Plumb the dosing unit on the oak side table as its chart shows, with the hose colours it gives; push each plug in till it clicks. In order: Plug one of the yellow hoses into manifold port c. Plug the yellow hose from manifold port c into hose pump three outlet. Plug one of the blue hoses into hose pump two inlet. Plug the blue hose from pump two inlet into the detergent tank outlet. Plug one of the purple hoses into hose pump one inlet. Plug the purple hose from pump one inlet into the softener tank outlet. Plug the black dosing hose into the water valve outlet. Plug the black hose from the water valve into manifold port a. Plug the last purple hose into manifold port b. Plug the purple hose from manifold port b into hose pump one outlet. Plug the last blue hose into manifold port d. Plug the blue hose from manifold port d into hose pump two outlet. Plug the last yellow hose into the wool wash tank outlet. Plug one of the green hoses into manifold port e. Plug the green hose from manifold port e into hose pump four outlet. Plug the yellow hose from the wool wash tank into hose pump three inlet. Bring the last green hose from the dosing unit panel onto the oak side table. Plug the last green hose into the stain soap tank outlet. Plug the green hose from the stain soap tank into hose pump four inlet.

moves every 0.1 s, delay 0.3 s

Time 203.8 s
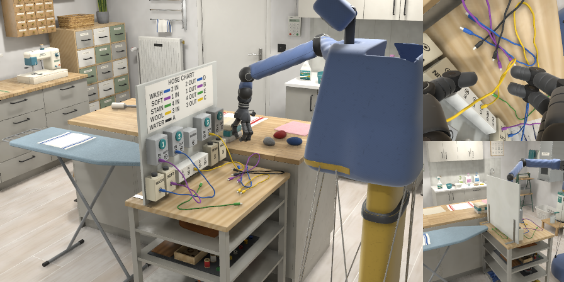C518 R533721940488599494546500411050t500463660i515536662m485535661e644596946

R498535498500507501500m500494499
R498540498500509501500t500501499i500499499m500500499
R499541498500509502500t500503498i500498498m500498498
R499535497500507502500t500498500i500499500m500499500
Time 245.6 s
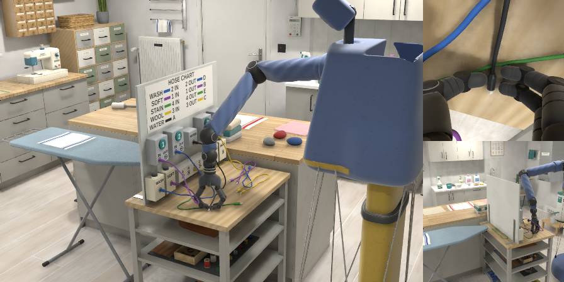C518 R491774835499599486599499487024t500476659i515522660m485523660e555621903

hold
hold
Rt500500501
hold
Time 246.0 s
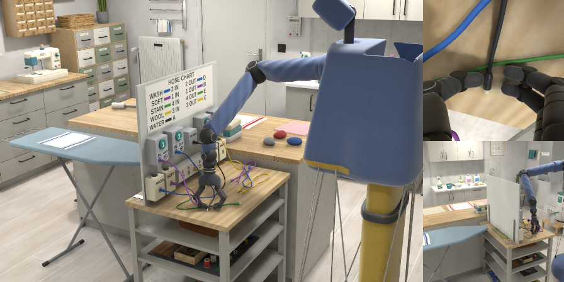C518 R491774835500599486599498487028t500473658i515524660m485524660e555621902

Rt500501500i500501501
Rt500501500
hold
Rt500502500i500500501
hold
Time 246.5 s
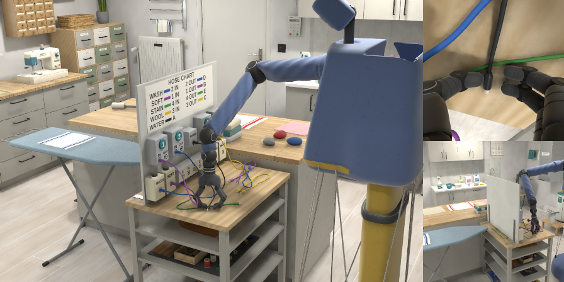C518 R491774835500599486599498487028t500473659i515525660m485524660e555621902

hold
R498502500t500505500i500495500m500495500
R495503501
R496502501i500495500m500495500
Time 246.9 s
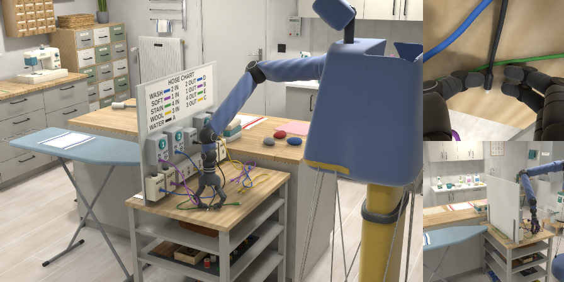C518 R491774835500599486599498487027t500475659i515524660m485524660e555621902

Rt500502500i500495500m500495500
R500502500t500502500m500495500
Rt500502501i500496501m500495500
Rt500503501i500496501m500495500
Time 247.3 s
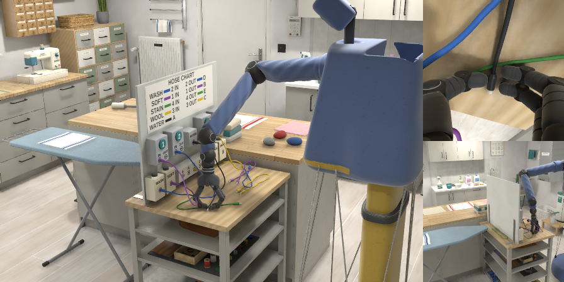C518 R490774836500599486599498487017t500480658i515520659m485519660e554621902

Rt500503501i500496501m500495500
R501502499500500500500t500499500i500496501m500499500
Ri500496501m500501500
Ri500495501
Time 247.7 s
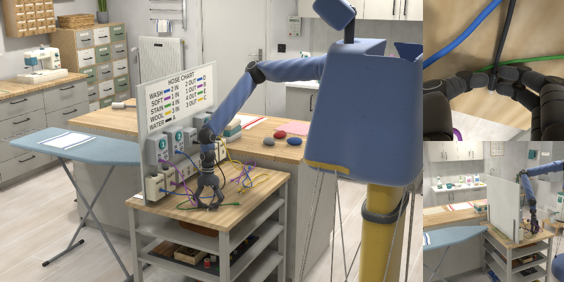C518 R489774836500599486599499487010t500482659i515515659m485514660e554621902

hold
Ri500496501
Rt500501500i500500501m500499499
Rt500506498i500497499m500495498
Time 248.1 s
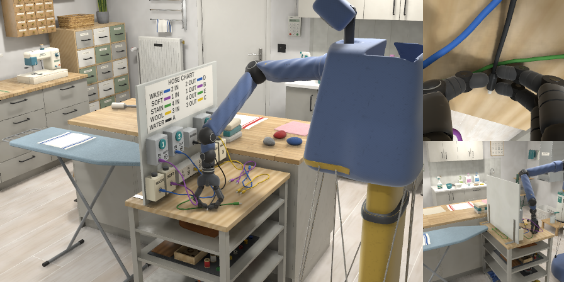C518 R490775836499599487599499487010t500481658i515512659m485514660e554621902

Rt500511495i500493496m500491495
Rt500514493i500490495m500489494
Rm500490495
hold
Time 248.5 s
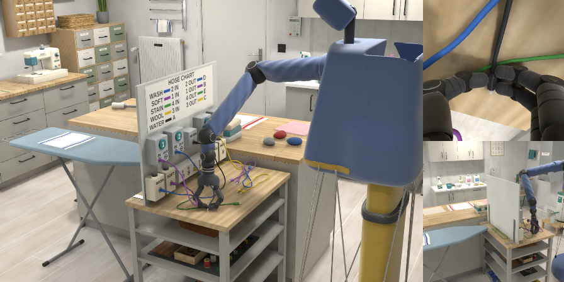C518 R490775836499599487599499487009t500481658i515511659m485513660e554621902

hold
Ri500490496
Rm500490495
hold
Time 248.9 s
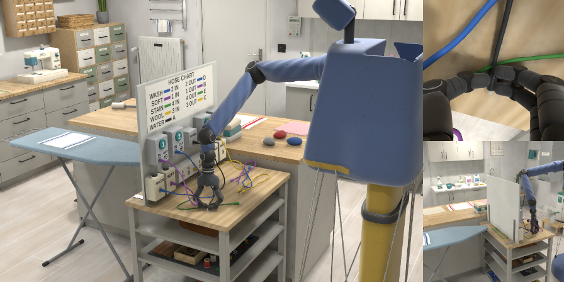C518 R489775836499599486599499487005t500483657i515511659m485512659e554621902

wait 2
R501492499
R503482499500501500500t500511495i500492496m500491496
R511470497500508500500
R522463496500515500500t500507497i500494497m500493497
R527462499500521500500e526484526
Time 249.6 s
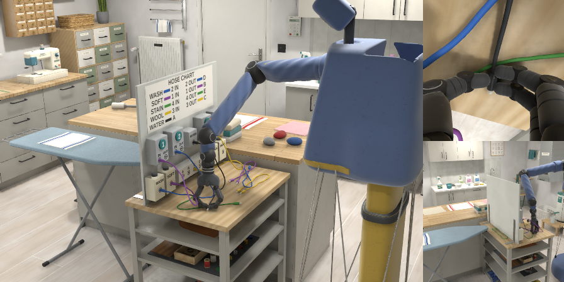C518 R490773836499599486599499487005t500483658i515511660m485512660e555619903

R527466503499524500500t500508496i500493497e528486526
R521474509499525501500t500509495i500492496m500492496
R514481515499525501500t500510495
R510485519499526501500
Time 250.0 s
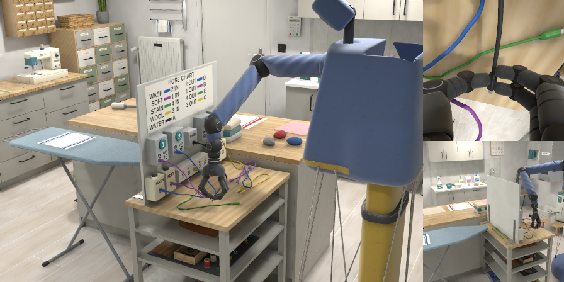C518 R499758836495599487593500464006t500483658i515511660m485512660e566612914

R509486519499526501500
R510486519499525501500
R510486519499525501500e525498515
R510486519500525502500e524497514
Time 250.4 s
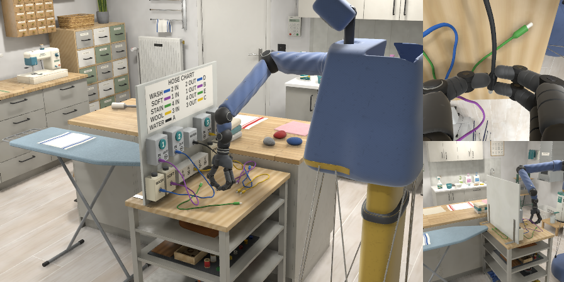C518 R504750843488599488573501431005t500483658i515511660m485512660e578611923

R509486519500525502500e523496513
R509486519499526501500
R507486520499526501500
R501488522500525501500
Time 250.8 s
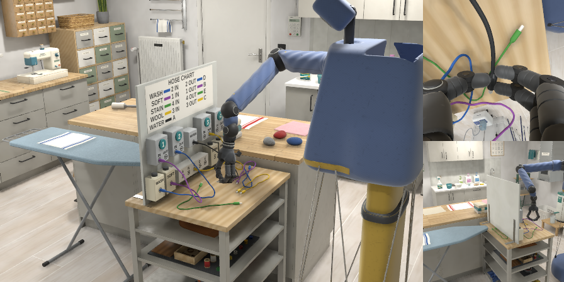C518 R508745852482598493542501409005t500483658i515511660m485512660e589610930

R493489524500525500500
R481490527500526499500e497496499
R472492530500525499500e490496495
R464495532501524498500e483499492
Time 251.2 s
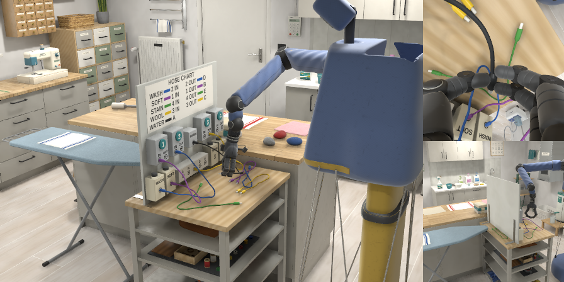C518 R510739862478598499505500400005t500483658i515511660m485512660e595609933

R460498532501522498500t500508496i500493496m500493496e477501488
R456506527501516498500t500509495i500492496m500492496e473507485
R455515521500510498500e470513482
R458521514500505499500e469516480
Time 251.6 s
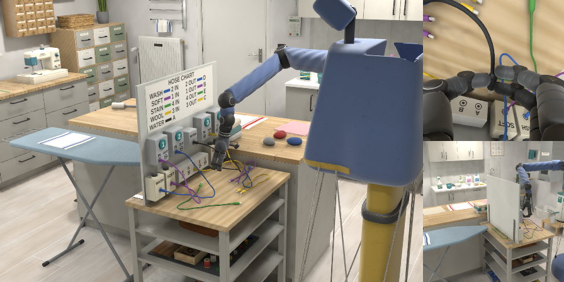C518 R497737876481598506468500405005t500483658i515511660m485512660e589608930

R463525509501502500500
R470525505
R476524503
R481522502
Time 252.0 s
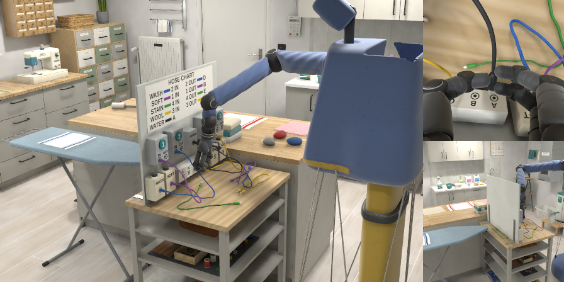C518 R478744885485599507455500410005t500483658i515511660m485512660e576613921

R485519500
R492510500
R498502499t500509496
Rt500508497i500493497m500493497
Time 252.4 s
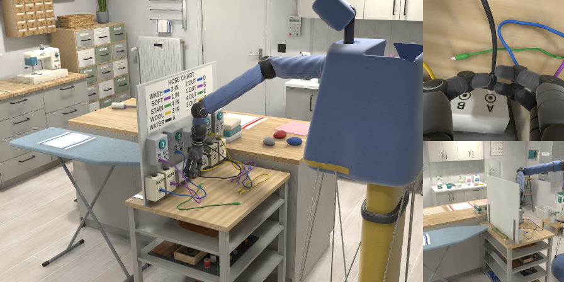C518 R468755886485599508455500411005t500483658i515511660m485512660e569621916

Rt500507497i500494497m500494497
hold
hold
R495499502501501501500
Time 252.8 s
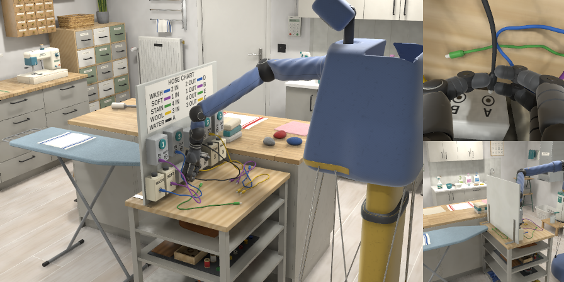C518 R467756887484598508456500410005t500483659i515511661m485512661e569621915

R491498505502502503500
R491498505e497501497
R493498504501501501500t500508496i500493496m500493496e494501495
R494498503i500492496m500492496e494501495
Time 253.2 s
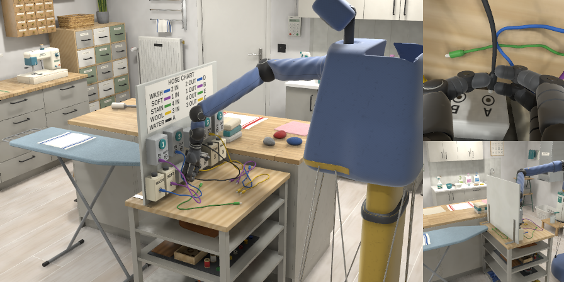C518 R465756888483598509455500411006t500483659i515511661m485512661e569621915

R495499502t500509495m500491496
R495499501t500510494i500491495
R496498501
R497498501m500491495
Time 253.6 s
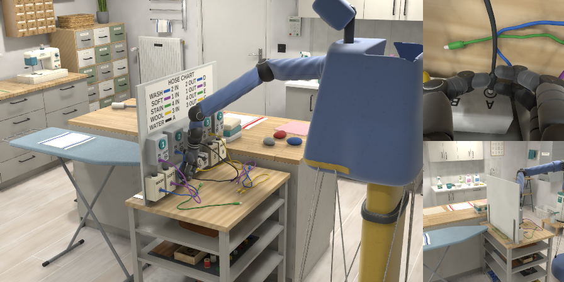C518 R462756890481598510454500411005t500483659i515511661m485512661e568621914

hold
hold
R497499501
R496499501
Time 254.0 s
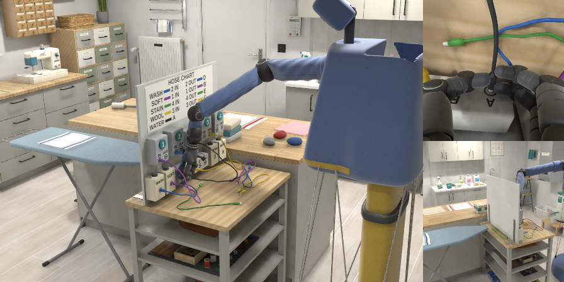C518 R461756890481598510454500411005t500484659i515511661m485512661e567621914

hold
R497498500
hold
hold
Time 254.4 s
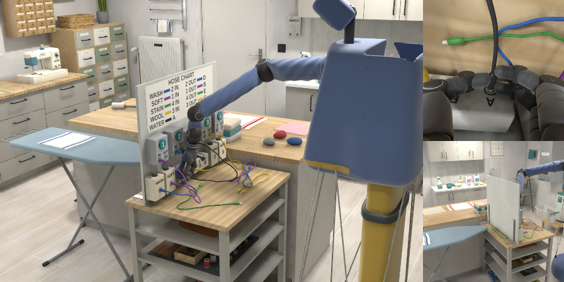C518 R461756890481598510454500411005t500483659i515511661m485512661e567621914

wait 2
R497498501t500515491i500487493m500487493
R496498501t500521486i500482489m500482489
R494498502
R492498503
R491498504t500521486m500481489
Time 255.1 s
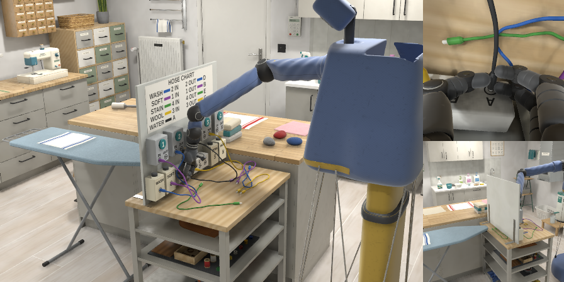C518 R461756891481598510454500411005t500484659i515511661m485512661e567621913

R490498505
R491498504
hold
hold
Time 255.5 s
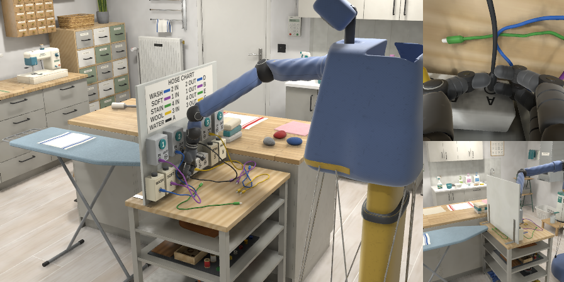C518 R460756891481598510454500411005t500484659i515510660m485512660e566622913

R497498501i500483490m500482490
R501498498t500512492i500492494m500491494
Rt500499497i500505498m500504498
R502498497t500492500i500513500m500511500
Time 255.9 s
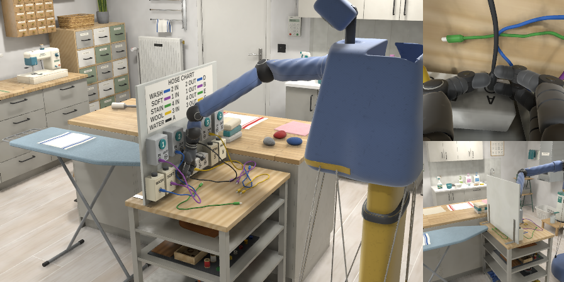C518 R460756891481598510455500411005t500484659i515510660m485512660e567622913

R504498496t500490501i500514500m500512500
R506497494t500490502m500512501
R508497493t500496500i500504500m500508500
R510497493t500500499
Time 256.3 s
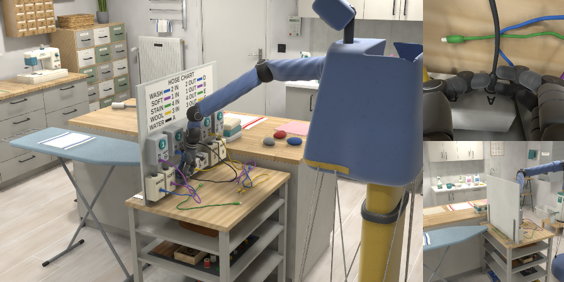C518 R460756891481598510454500411015t500480658i515517660m485518659e567622914

R511495493t500502500i500499500e503496503
R510493494
R506494495m500500501
Rm500499501
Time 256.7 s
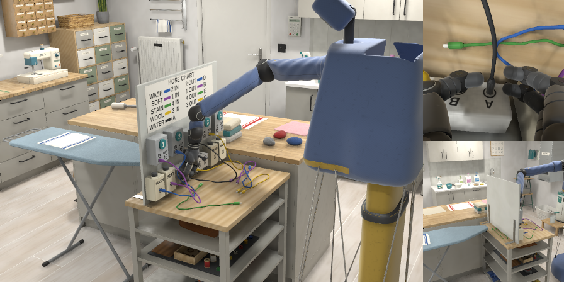C518 R464756889481598510454501411029t500474658i515524660m485527660e569620915

Rm500498501
Rm500497500
R501497498
R507489495m500498499
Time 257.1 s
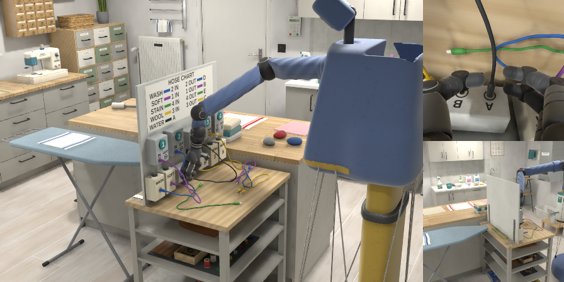C518 R466754887481598511454501411028t500475659i515524660m485527660e570619916

R513479492
R521469490499499499500
R528464489499499498500
R532462490498498497500e519477515
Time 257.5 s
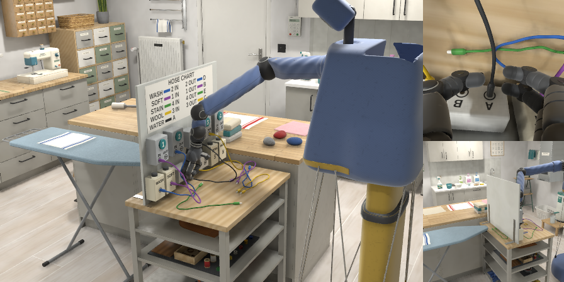C518 R468752886481598511454501411026t500475659i515524660m485524660e572617918

R534462491498497496500e519476514
R537464493498494496500e523478515
R541469496499490497500e530481518
R545474502499484497500e536484520
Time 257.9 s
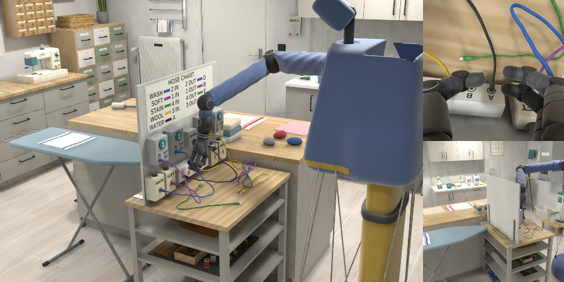C518 R480737883483598508456500410026t500475659i515524660m485523660e581607925

R548481506499478497500e542487521
R549486511499474498500e548487521
R548491515499471499500e553490521
R546494521499469499500e555495519
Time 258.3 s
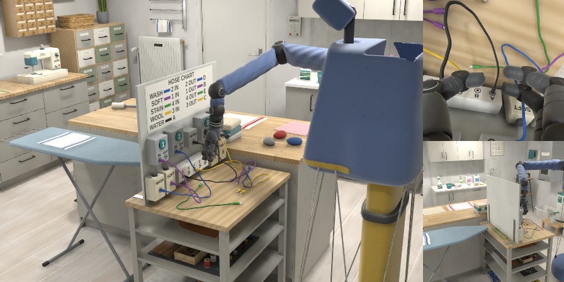C518 R497725882486599504473500404026t500475659i515524660m485523660e596599934

R541493527500469499500e552491516
R537498533500468499500e547494512
R530498538500468500500
R525500543500469500500
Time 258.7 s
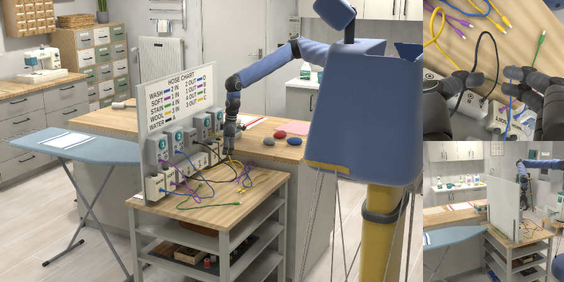C518 R517721890486599498516500401026t500475659i515524660m485523660e618595942

R520501546500470499500
R518502546500472499500e521495503
R515501542500474500500e514494501
R512500534501478500500
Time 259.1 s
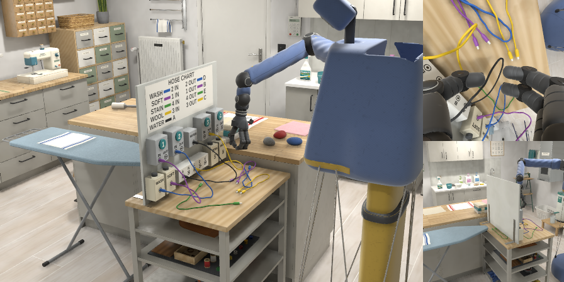C518 R530721908488599492559500419026t500475659i515524660m485523660e635593945

R510500524501484500500
R505499512501492500500
R502499503
hold
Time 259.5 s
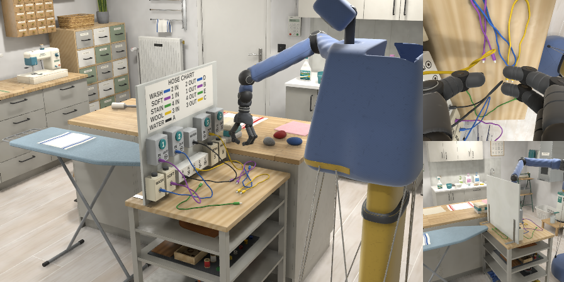C518 R536723925492599488584500446026t500475659i515524660m485523660e640591946

hold
R499505490500498498500t500495500i500504500m500505500
R499512481501496495500t500488501i500513503m500513503
R497515477501495494500t500485509i500521516m500521516
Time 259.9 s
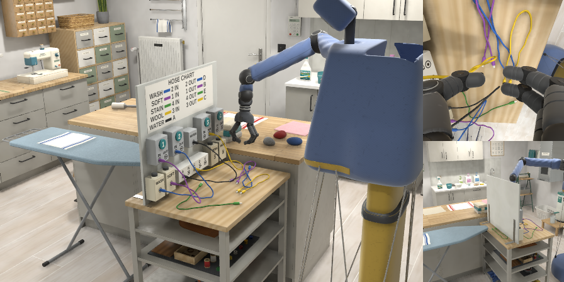C518 R537723927493599488586500449026t500475659i515524660m485523660e640591946

R497515477501494494500t500480517i500520517m500520517
R498517478501494494500
R499518480501495495500i500505505m500505505e470508494
R499520484501497496500m500501502e473509494
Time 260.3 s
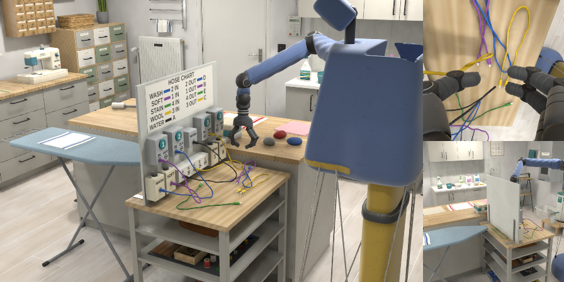C518 R536728920500599489589495454055t500463664i515540670m485540670e629593944

R499522486501497497500e477511495
R499524490e483514496
R499524494500499499500
R501525496
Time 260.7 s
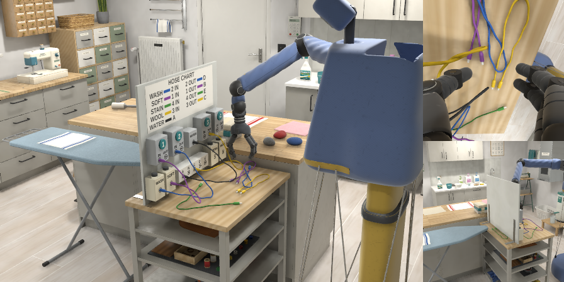C518 R535736913507599490591489460076t500450677i515548678m485549678e620595942

R500525496
R500526497
R500525498
R500525497
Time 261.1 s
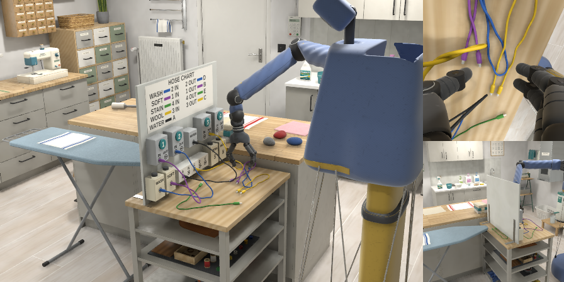C518 R535749911510599490591487462075t500451676i515548678m485548678e613603940

R500524498e490514496
R501522498e491513496
R499518499e494515497
R495514502e492513496
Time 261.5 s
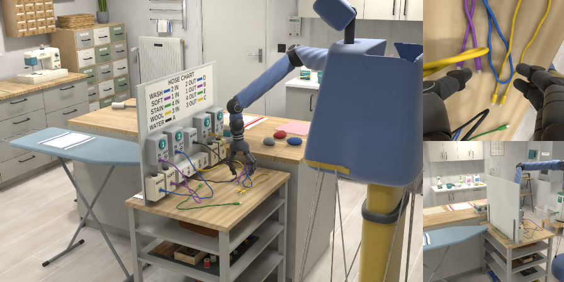C518 R535760910510599490591487462075t500451676i515548678m485548678e609609938

R488508506
R483502509
R482499511
R486491509t500497501
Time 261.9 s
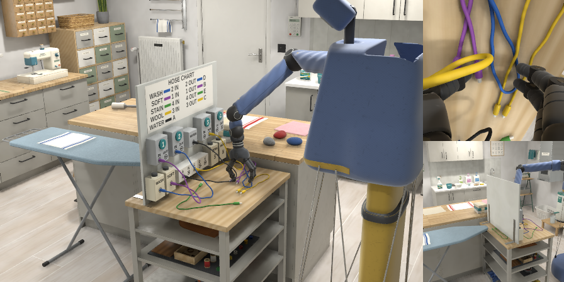C518 R533768911510599490591487462075t500451676i515548678m485548678e605613937

R492484505500499501500t500497501
R500485500499494505500t500498501
R506491496497490509500
R507496496497490509500
